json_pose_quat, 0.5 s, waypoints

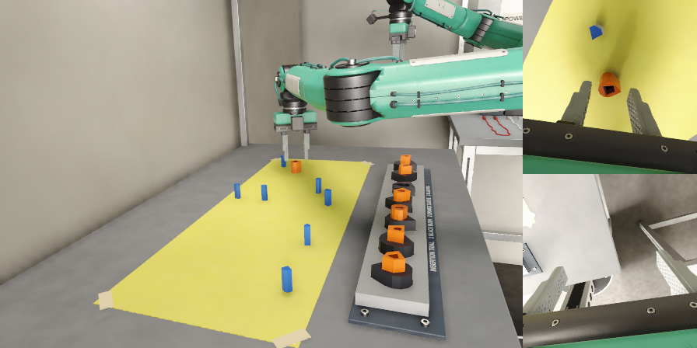R 480 -346 266, 0 0 -100, 0 -100 0, 110. L 695 16 48, 0 1 -100, -85 -52 0, 44. Base. Camera 309 1012 326, 43 -86 -29, -90 -43 -5
{"right": {"position": [0.480, -0.346, 0.266], "rotation": [0.000, -1.000, 0.000, 0.001], "gripper": 0.110}, "left": {"position": [0.695, 0.016, 0.048], "rotation": [0.003, -0.871, 0.490, 0.001], "gripper": 0.044}, "base": [0.000, 0.000, 0.000]}

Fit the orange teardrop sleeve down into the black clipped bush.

{"right": {"rotation": [-0.001, -1.000, 0.000, 0.001]}, "left": {"position": [0.695, 0.016, 0.030], "rotation": [0.003, -0.872, 0.490, 0.000], "gripper": 0.004}}
